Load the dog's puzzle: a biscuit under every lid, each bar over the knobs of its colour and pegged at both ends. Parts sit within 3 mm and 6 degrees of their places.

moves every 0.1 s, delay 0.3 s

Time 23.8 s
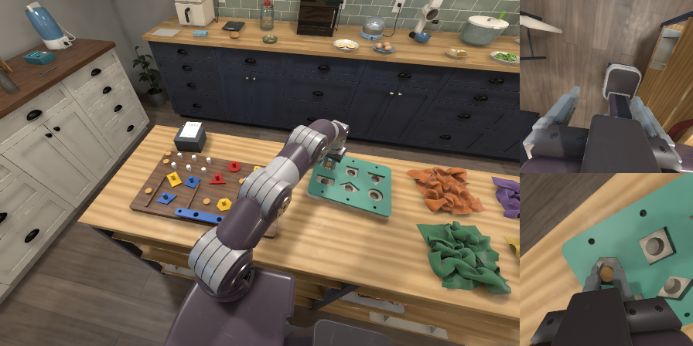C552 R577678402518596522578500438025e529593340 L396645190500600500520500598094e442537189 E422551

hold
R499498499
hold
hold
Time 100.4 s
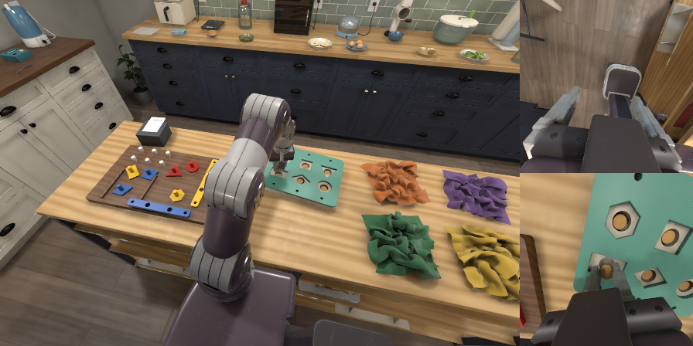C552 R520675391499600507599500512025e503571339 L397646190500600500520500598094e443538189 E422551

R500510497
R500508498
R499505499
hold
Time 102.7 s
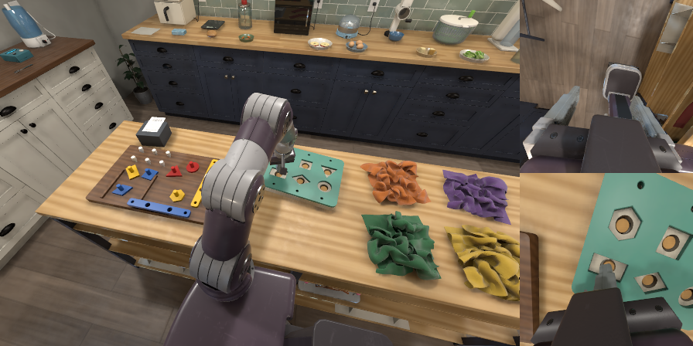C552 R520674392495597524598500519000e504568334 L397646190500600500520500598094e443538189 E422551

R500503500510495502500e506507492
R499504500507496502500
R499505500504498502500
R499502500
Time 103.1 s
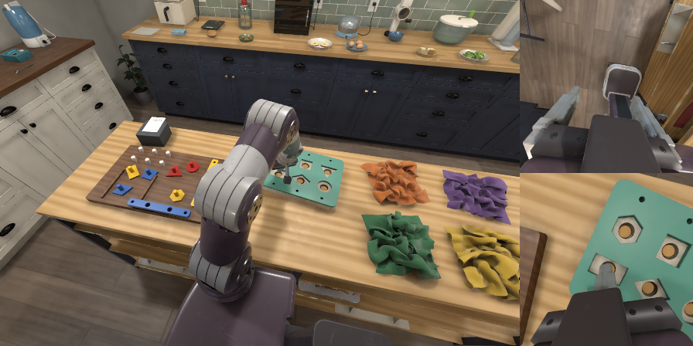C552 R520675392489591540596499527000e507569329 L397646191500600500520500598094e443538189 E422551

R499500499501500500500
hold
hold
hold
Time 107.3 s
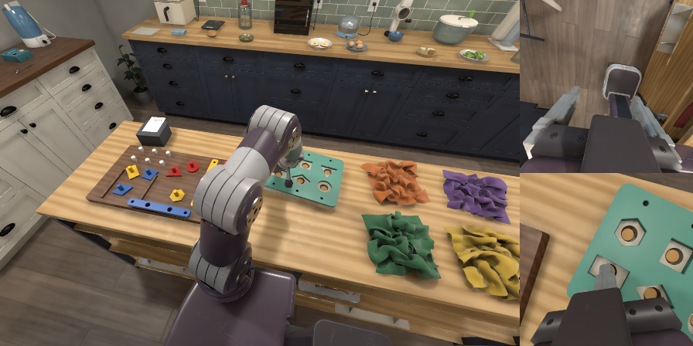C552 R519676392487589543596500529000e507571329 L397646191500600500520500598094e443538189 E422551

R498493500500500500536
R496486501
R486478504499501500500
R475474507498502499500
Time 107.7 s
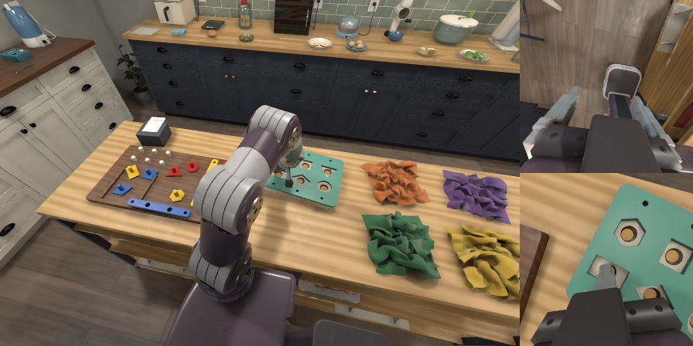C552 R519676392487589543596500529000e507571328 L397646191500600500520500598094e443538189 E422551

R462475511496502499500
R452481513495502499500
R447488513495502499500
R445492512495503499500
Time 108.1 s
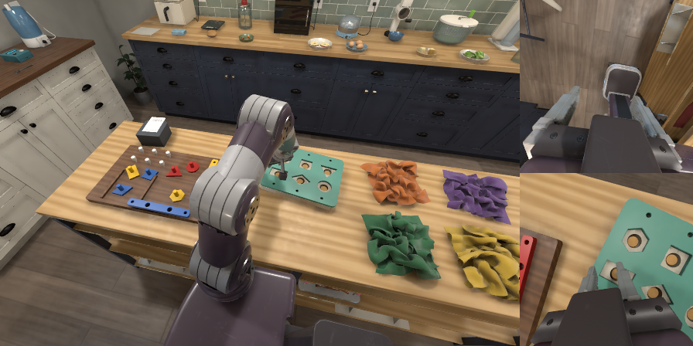C552 R510666395489591541596500527036e500563329 L397646191500600500520500598094e443538189 E422551

R446495510495503499500
R445496508495503499500
R444498506495503500500
R444499504495503500500
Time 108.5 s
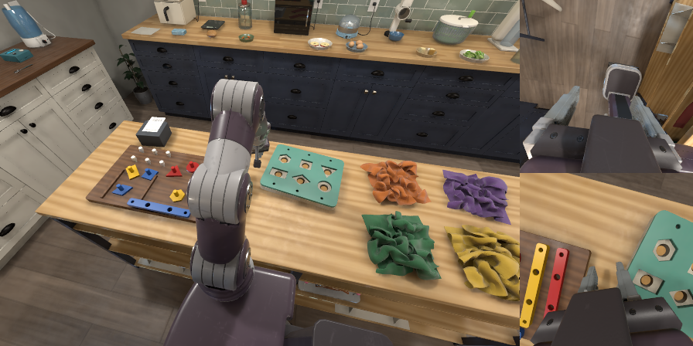C552 R488663400492594534597499524036e488559333 L397646191500600500520500598094e443538189 E422551

R445500502495503500500
R444499501495503499500
R444501499494503499500
R445502497495503500500
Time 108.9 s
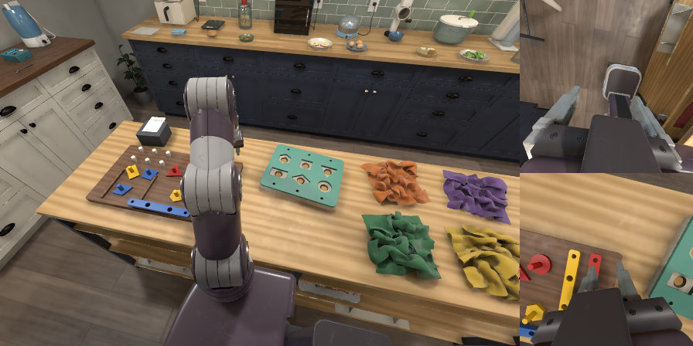C552 R465663402495596527598499520036e475560336 L397646191500600500520500598094e443538189 E422551

R445504495495503500500
R447505494495503500500
R454507493495503501500
R463509494497502501500
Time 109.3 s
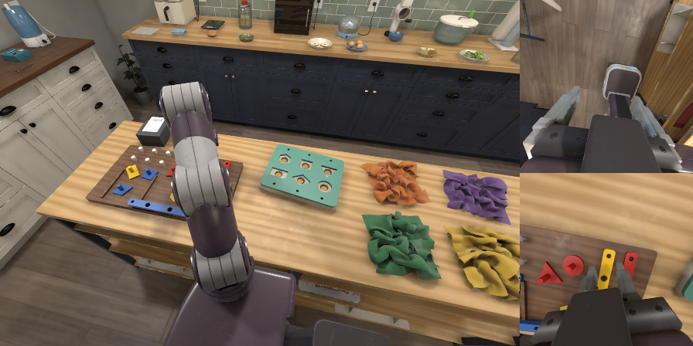C552 R442664402498598520599499516036e461565339 L397646191500600500520500598094e443538189 E422551

R477510495498501501500
R489509497
R497505498
hold
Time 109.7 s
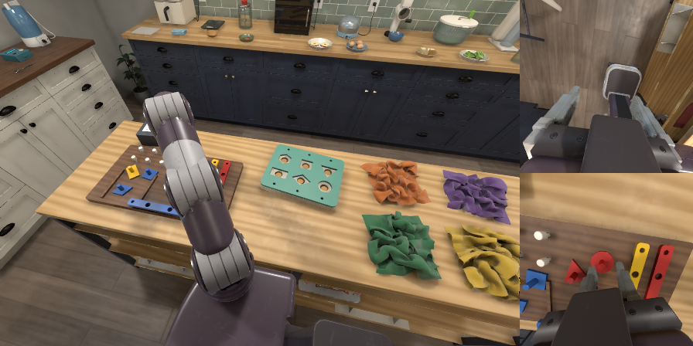C552 R426668399499599514599499513036e452572340 L397646191500600500520500598094e443538189 E422551

R501499498500500500500
hold
hold
hold
hold
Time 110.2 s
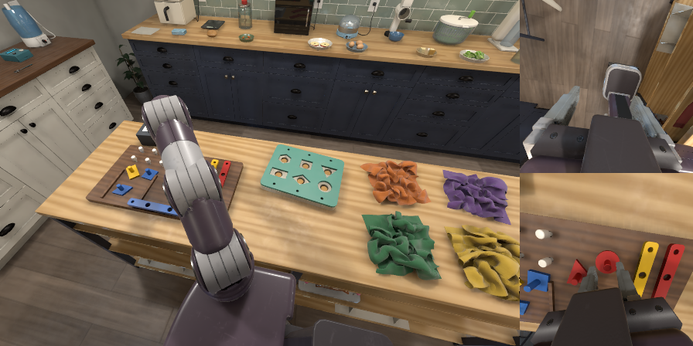C552 R425670399499599514599500513036e452573341 L397646191500600500520500598094e443538189 E422551

R502498499
hold
R502498499
hold
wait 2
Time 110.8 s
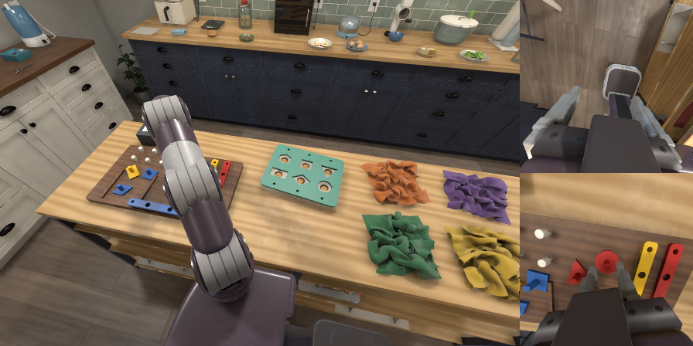C552 R425669399499599514599500513036e452573341 L397646191500600500520500598094e443538189 E422551

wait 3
R501504498
R500510498500501500500
R500516498
R500519499
R501516499
R501510499
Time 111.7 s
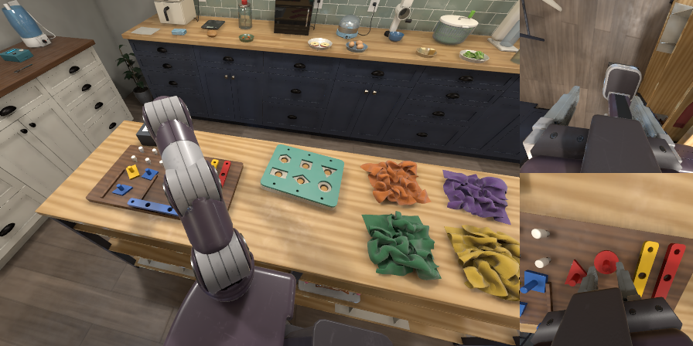C552 R425673399499599514599500512036e451575342 L397646191500600500520500598094e443538189 E422551

R500503499501500501500
hold
hold
hold
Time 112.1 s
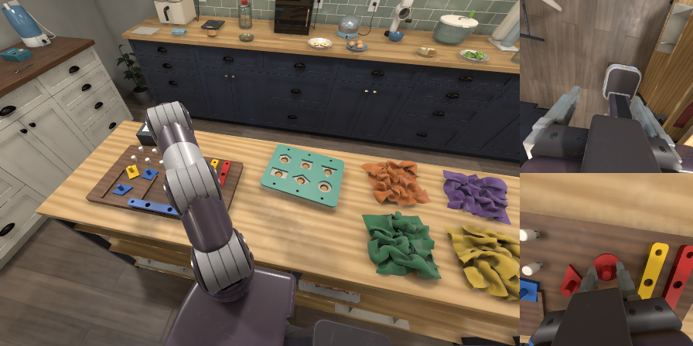C552 R425679399499599514599500512036e451578343 L397646190500600500520500598094e443538189 E422551

R501499499500500500472
hold
R501498499
hold
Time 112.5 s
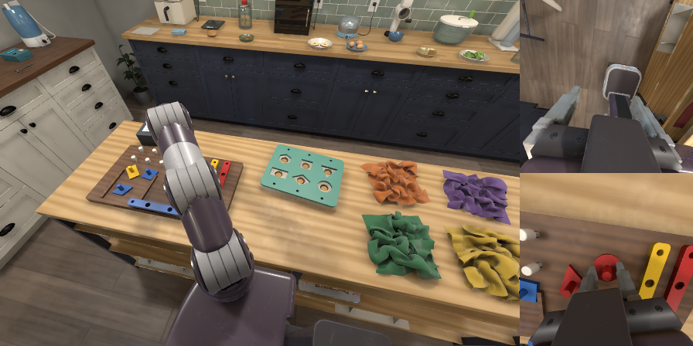C552 R425679399498599514599500512025e451578343 L397646191500600500520500598094e443538189 E422551

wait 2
R501493499
R502485498
R507474497500502500500
R515465496500504500500
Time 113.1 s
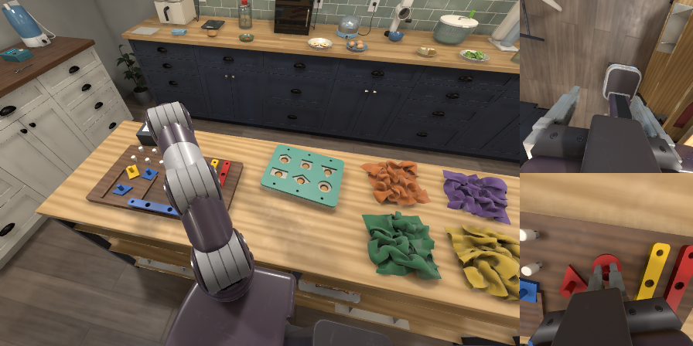C552 R425678399498599514599500512015e451578343 L397646190500600500520500598094e443538189 E422551

R529465494500508500500
R542470492499511500500
R551477490499513500500
R554484489499514499500
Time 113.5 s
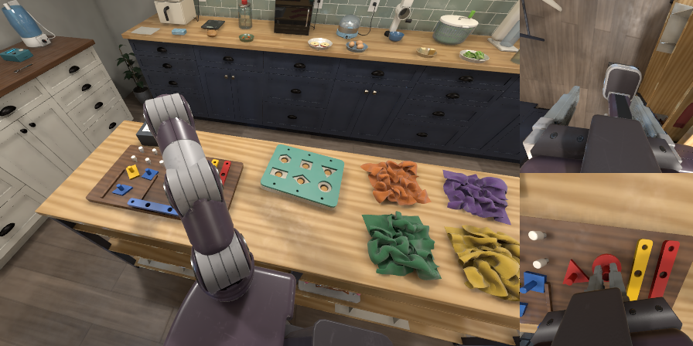C552 R431666398499599515600500506015e456568339 L397646190500600500520500598094e443538189 E422551

R555490489500514499500
R556494488500515499500
R556496488500515499500
R556497488500515499500
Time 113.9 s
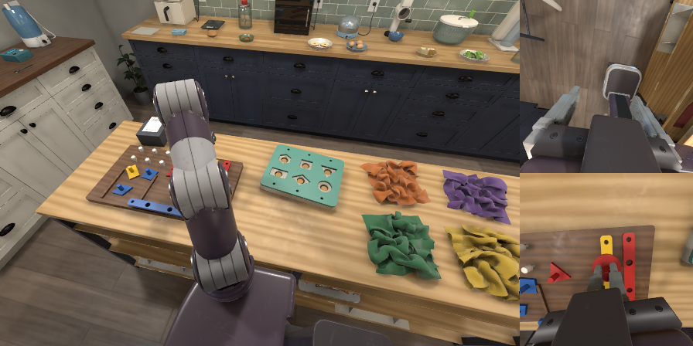C552 R452659394501599514599501487015e467559334 L397646191500600500520500598094e443538189 E422551

R557499488499515500500
R556499489499515500500
R556499489500514499500
R556499488500515499500
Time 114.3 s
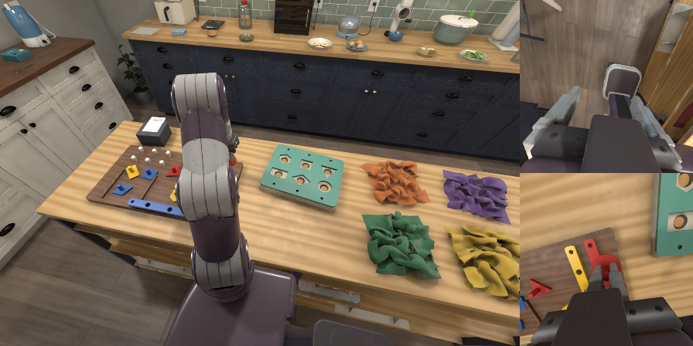C552 R475658390504599513594501466015e477555331 L397646191500600500520500598094e443538189 E422551

R556500488500515499500
R556500488500515499500
R556499488500515499500
R556499488500515499500
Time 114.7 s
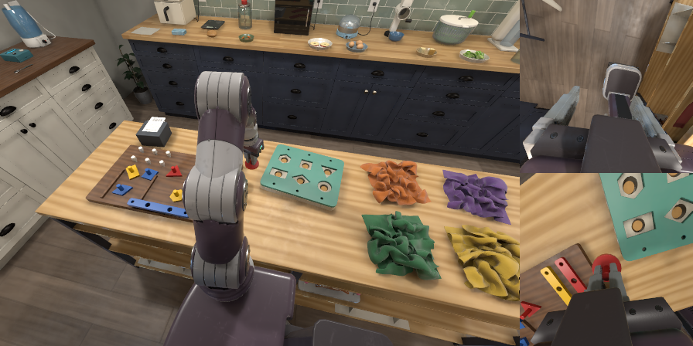C552 R498658386506599512585501447015e488554329 L397646191500600500520500598094e443538189 E422551

R556499488500515499500
R556500489500515499500
R555501488500514499500
R555502488500515499500
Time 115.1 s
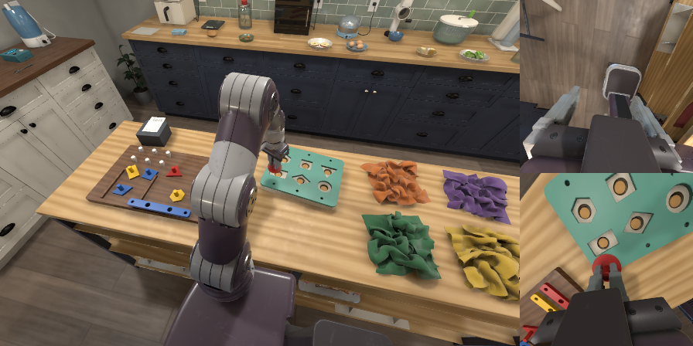C552 R521658381509599511572501431015e498555327 L397646191500600500520500598094e443538189 E422551

R556504488500515499500
R555506489500514499500
R554511488500514499500
R550516489500514499500
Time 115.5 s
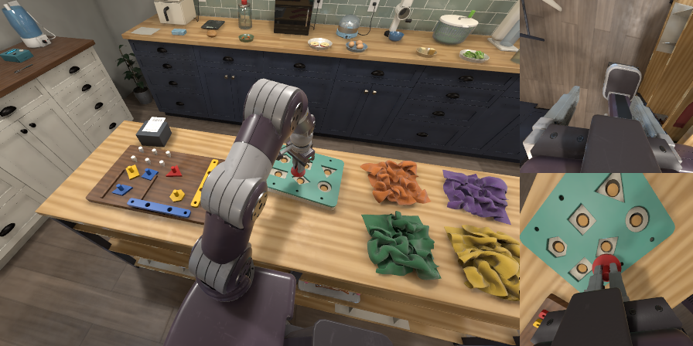C552 R543659377511599508556501417015e510558327 L397646191500600500520500598094e443538189 E422551

R540521491500511499500
R529524494500508499500
R515520496
R506514498
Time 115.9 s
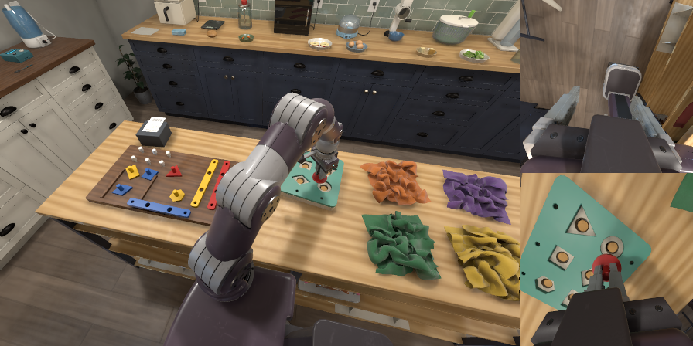C552 R563666373512599506541500409015e521567328 L396645191500600500520500598094e442538189 E422551

R501507499
R499502499500501500500
hold
hold
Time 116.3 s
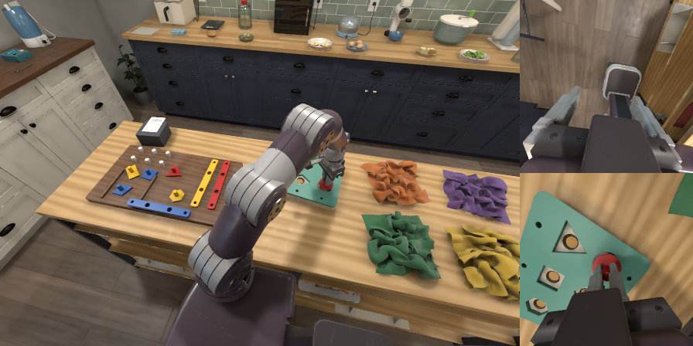C552 R567673372513599505537500407015e525572329 L397646190500600500520500598094e443538189 E422551

hold
hold
hold
R498499500
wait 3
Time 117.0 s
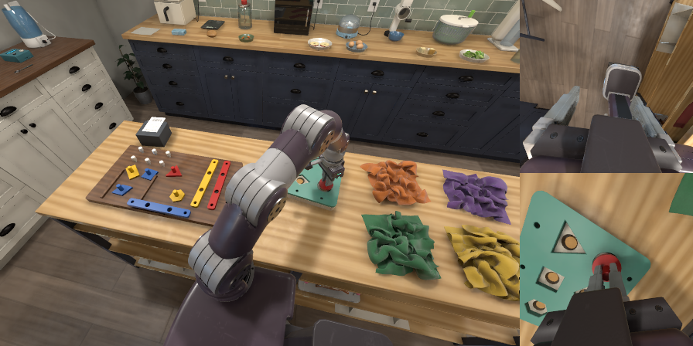C552 R567673373513599505536500407015e525572329 L397646191500600500520500598094e443538189 E422551

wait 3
R499500499
R499502499501500499500
R499503500
R499503500
R498504499
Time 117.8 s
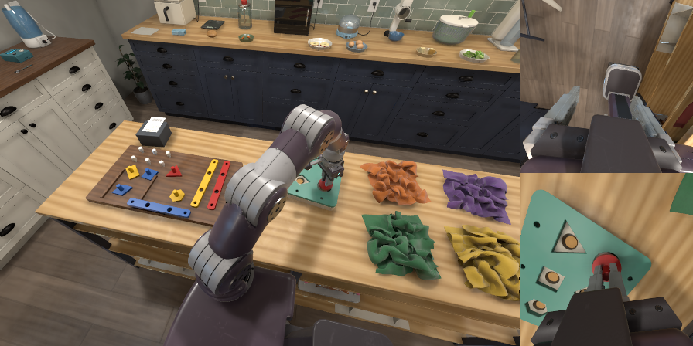C552 R567673373513599505536500407015e525572329 L397646191500600500520500598094e443538189 E422551

R499504499
R499504499
R499504499
R499504499
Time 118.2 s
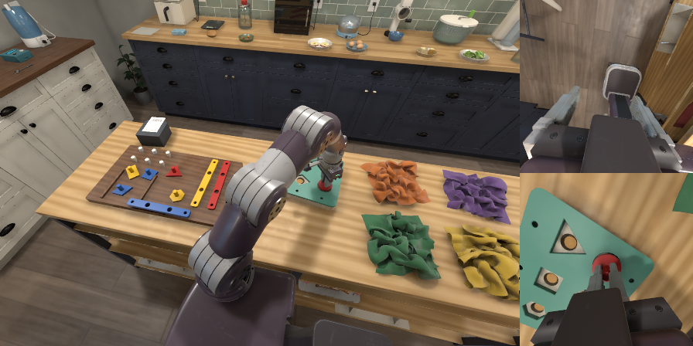C552 R567675373514599506536500407015e525573330 L397645191500600500520500598094e443538189 E422551

R499504499
R499503499
R499503499
R499502499
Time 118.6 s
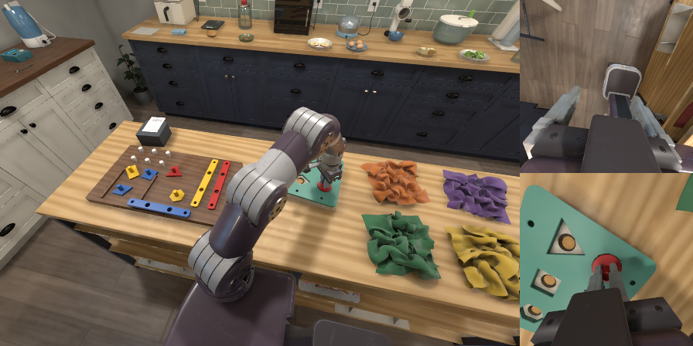C552 R567677373514599506536500407015e525574330 L397646190500600500520500598094e443538189 E422551

hold
hold
R499499499
hold
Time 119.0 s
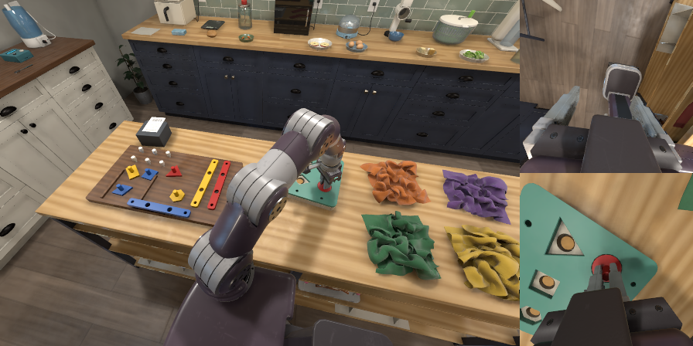C552 R567678373514599506536500407015e526575331 L397646191500600500520500598094e443538189 E422551

hold
hold
R499499499500500500521
hold
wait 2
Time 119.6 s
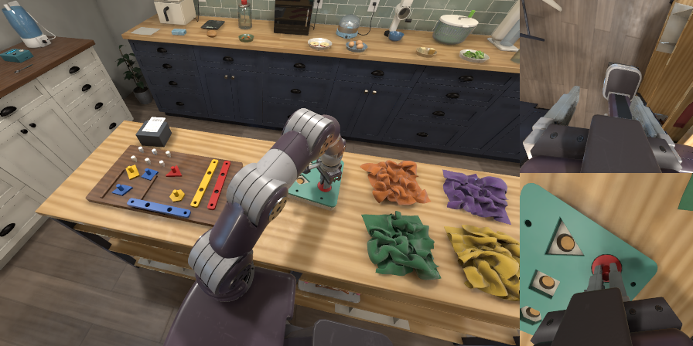C552 R567678373514599506537500407015e525575331 L397645191500600500520500598094e443538189 E422551

hold
R500495500
R499490500
R493480501501498500500
R484471502501495499500
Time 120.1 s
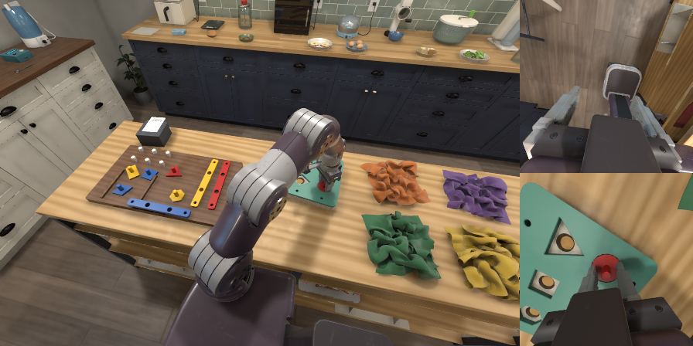C552 R567678373513599506536500407036e525575330 L397646191500600500520500598094e443538189 E422551

R470471505500491499500
R457476509500487499500
R449484511501485499500
R445489511501484498500
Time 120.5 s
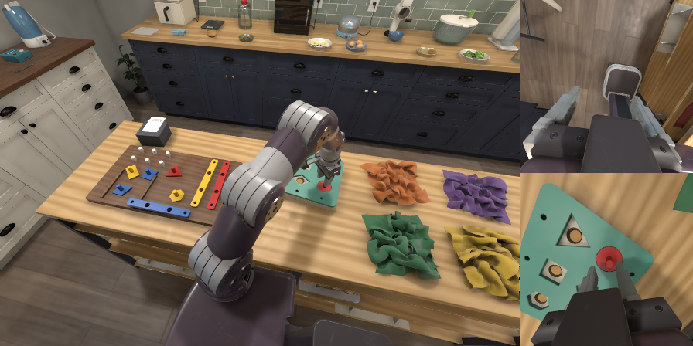C552 R560668374514599507543501410036e520567328 L396645191500600500520500598094e442538189 E422551

R444493510501484498500
R445495510501484499500
R445498510501484500500
R445499510501484500500
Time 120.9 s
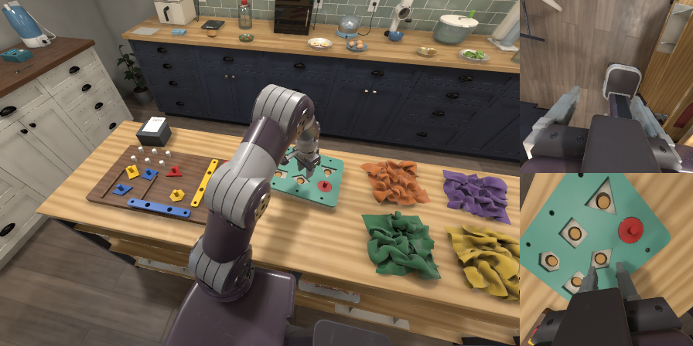C552 R539663379515598512561500421036e507559328 L397646191500600500520500598094e443538189 E422551

R444499509502483499500
R444499509502483499500
R443500508502484500500
R443500508502484500500
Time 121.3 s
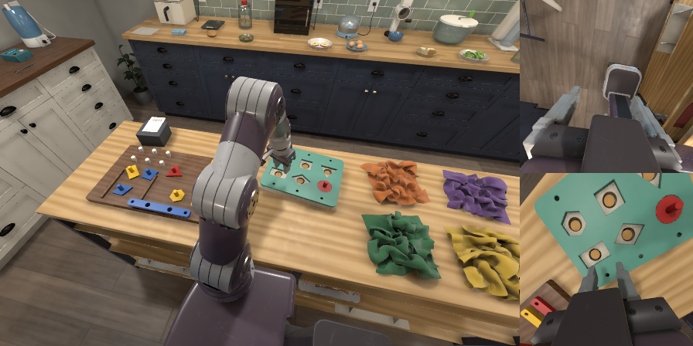C552 R517663383514598517578500437036e496556328 L397646191500600500520500598094e443538189 E422551

R444500507502484500500
R444499507502483500500
R443499507502483500500
R443499506502483500500
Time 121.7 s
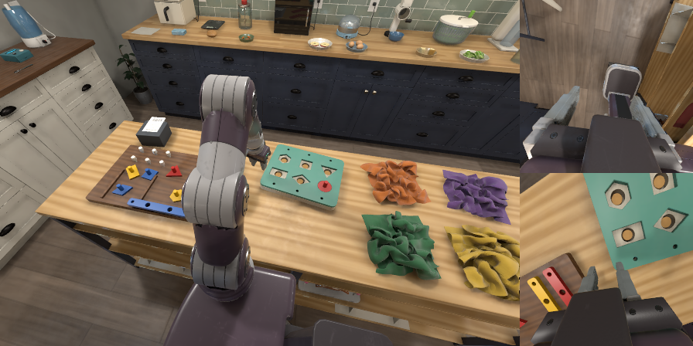C552 R494663386511597522590500457036e485555328 L397646191500600500520500598094e443538189 E422551

R442500506502484500500
R443500506502484501500
R442500505502483501500
R443499505502483501500
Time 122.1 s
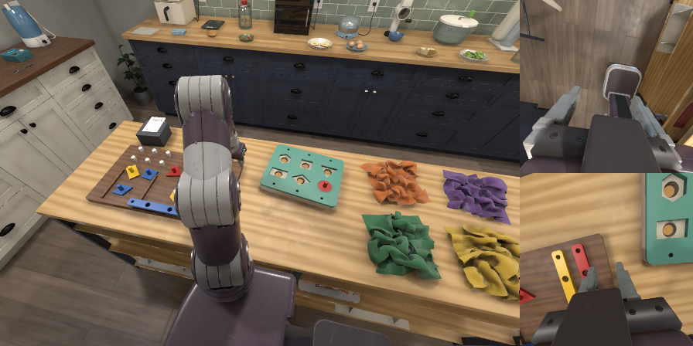C552 R471662389506596527598499479036e474555328 L397646191500600500520500598094e443538189 E422551

R443499504502483501500
R443499503502483501500
R443499503503484501500
R443500503503484501500
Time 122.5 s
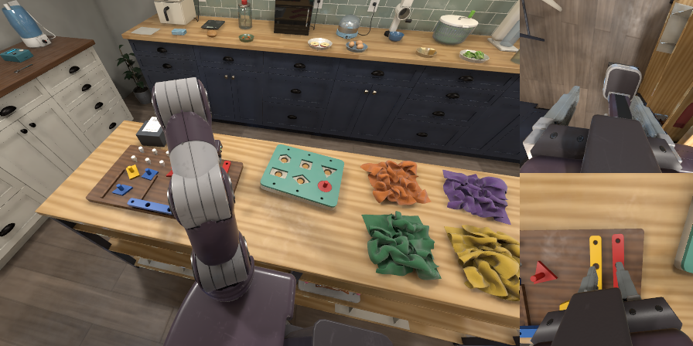C552 R448663391500595530600500502036e464558329 L397646191500600500520500598094e443538189 E422551

R443500502502483501500
R442499502502483501500
R443499501502483502500
R443499501502484502500
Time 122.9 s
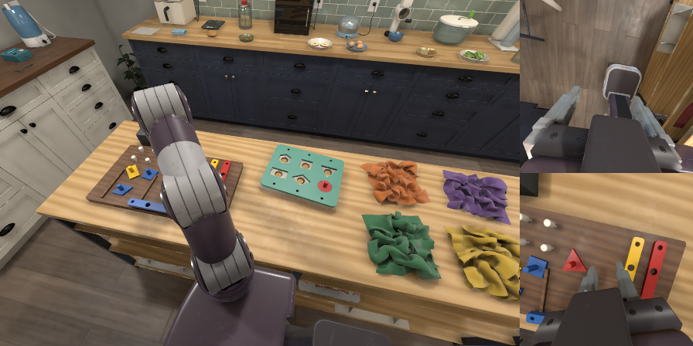C552 R424663393492594532597500525036e454562330 L397646191500600500520500598094e443538189 E422551

R443500500502484502500
R443500499502483502500
R444500499502483502500
R443501499502483502500
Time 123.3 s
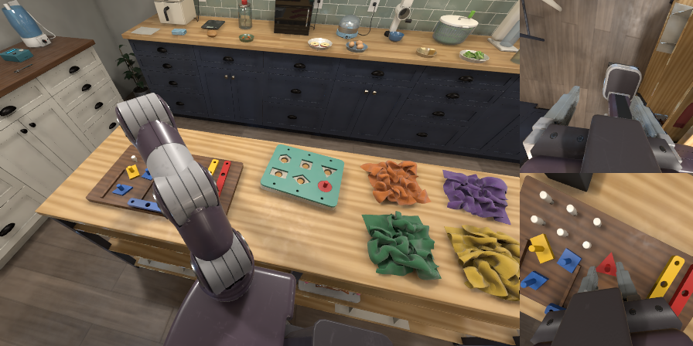C552 R401663393484594531588500547036e444568331 L397646191500600500520500598094e443538189 E422551

R444502499502484502500
R445504498502484502500
R452507497502486502500
R460509497502488502500
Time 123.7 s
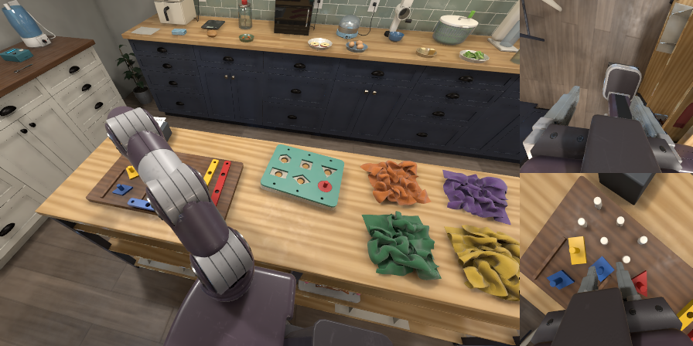C552 R377663393475593528575500566036e434578332 L397646191500600500520500598094e444538189 E422551

R473510498501492502500
R486509499
R495505500
R499501499501499501500
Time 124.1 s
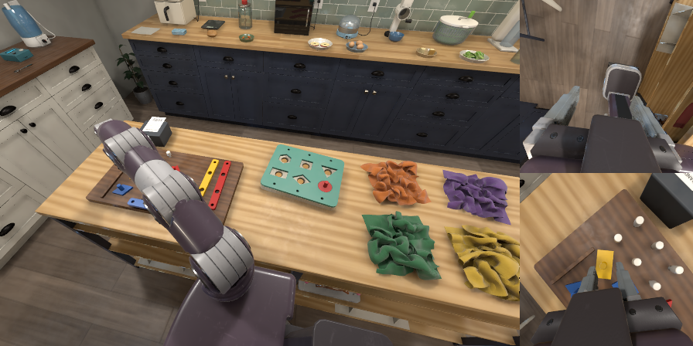C552 R361667392469592525563500578036e427592333 L397646191500600500520500598094e444538189 E422551

hold
hold
hold
hold
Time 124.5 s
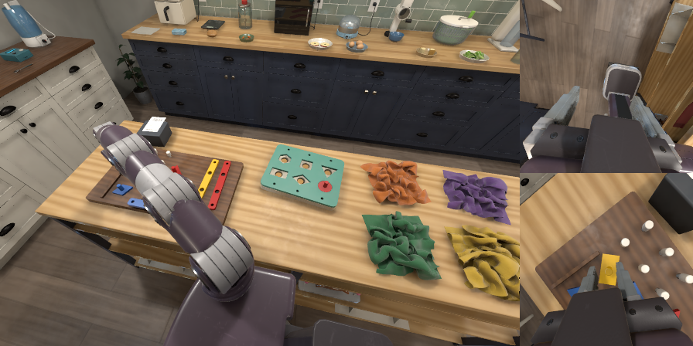C552 R359669392468591525562500579036e426594333 L397646191500600500520500598094e444538189 E422551

R501499500
R502499500
hold
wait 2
R501498499
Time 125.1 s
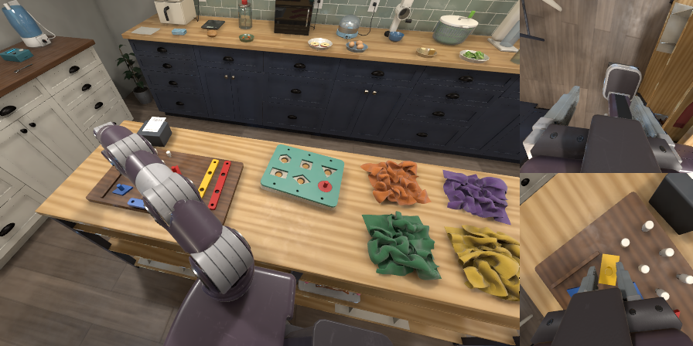C552 R359669392468591525562500579036e426594333 L397646191500600500520500598094e444538189 E422551

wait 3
R501504499
R502510499
R502516499
R501519499499501500500
R501516499
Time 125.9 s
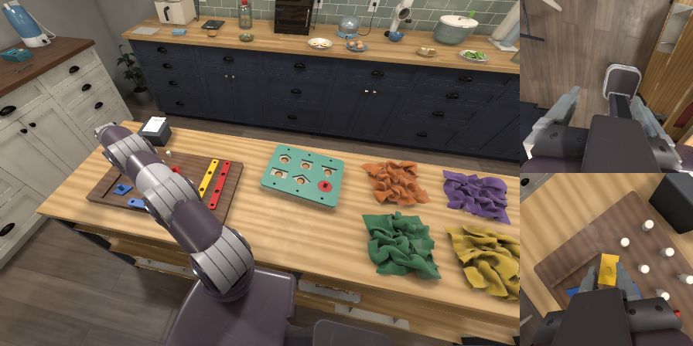C552 R359671393468591525562500579036e426595334 L397646191500600500520500598094e444538189 E422551

R501510498
R501503499
hold
hold
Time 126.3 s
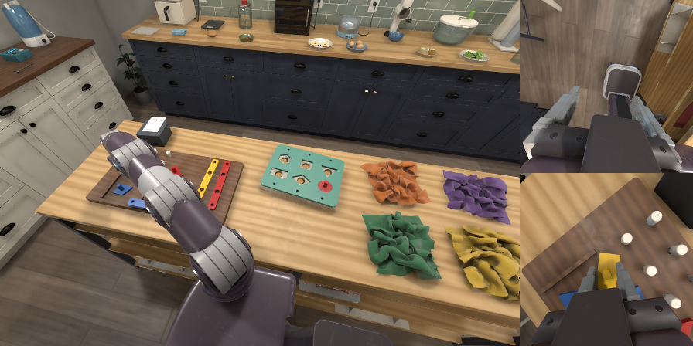C552 R360678392468592525562501578036e425599334 L397646190500600500520500598094e444538189 E422551

hold
R501499499501500500472
hold
hold
hold
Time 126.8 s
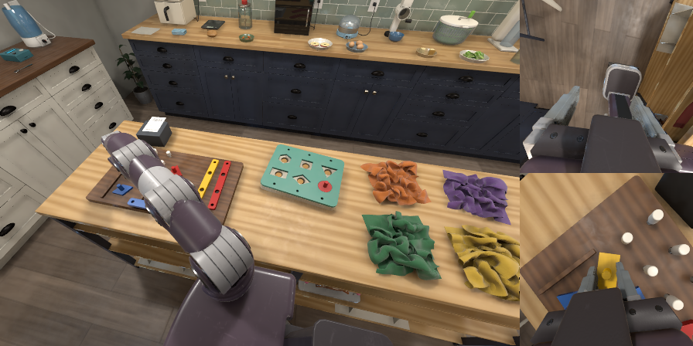C552 R360678393468591525562500578034e425599334 L397646190500600500520500598094e444538189 E422551

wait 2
R501492499
R502484499
R508473499500503500500
R517466499499507500500
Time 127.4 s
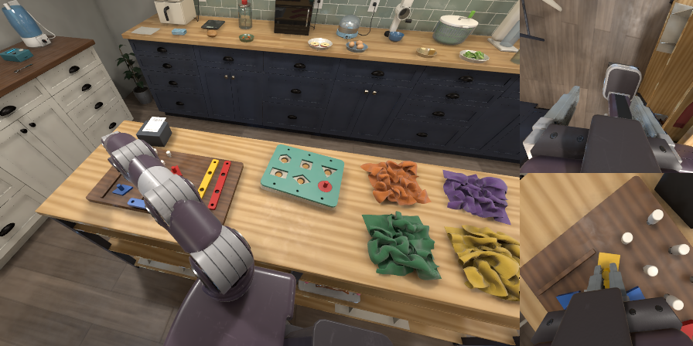C552 R360677392468591525562500578015e425599334 L397646190500600500520500598094e444538189 E422551

R529464499499513500500
R538471500500517500500
R543479500500519500500
R545485500500520499500
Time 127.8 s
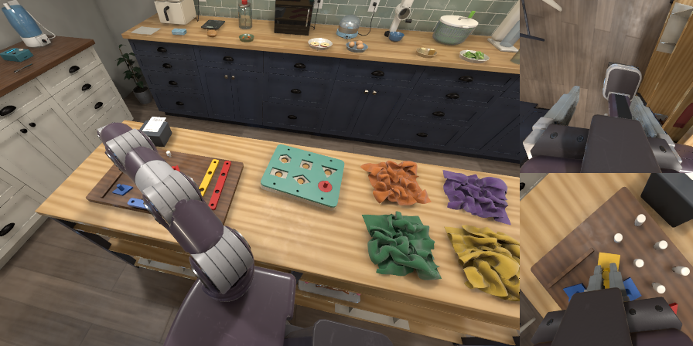C552 R366665393470591528570501572015e430585332 L397646190500600500520500598094e444538189 E422551

R545490500499520499500
R544493500500520499500
R545495500500520500500
R544496499500520500500
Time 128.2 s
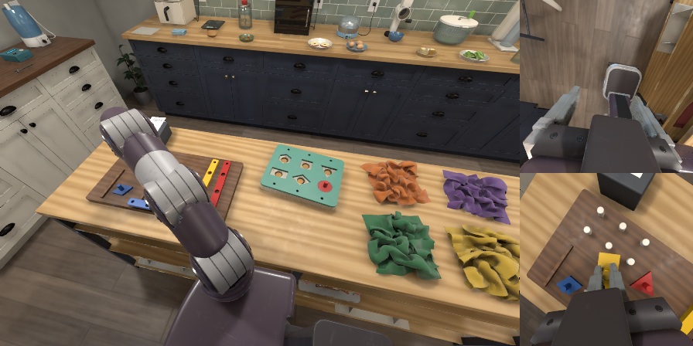C552 R384659393479591535587501550015e437572329 L397646191500600500520500598094e443538189 E422551

R545498499500520499500
R545499499500520499500
R546499500500520500500
R545499499500520500500
